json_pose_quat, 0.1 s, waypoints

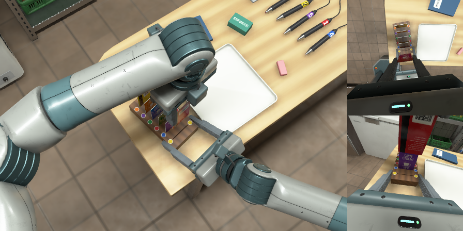R 661 166 25, 49 69 -53, 82 -58 0, 88. L 662 167 188, -1 0 -100, 81 -58 -1, 53. Camera 369 138 936, 35 5 -94, 17 -99 0
{"right": {"position": [0.661, 0.166, 0.025], "rotation": [0.223, -0.776, -0.401, -0.432], "gripper": 0.088}, "left": {"position": [0.662, 0.167, 0.188], "rotation": [0.002, -0.889, -0.457, 0.002], "gripper": 0.053}}

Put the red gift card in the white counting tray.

{"right": {"rotation": [0.223, -0.777, -0.401, -0.431], "gripper": 0.084}, "left": {"position": [0.685, 0.151, 0.188], "rotation": [-0.027, -0.869, -0.493, 0.031], "gripper": 0.049}}
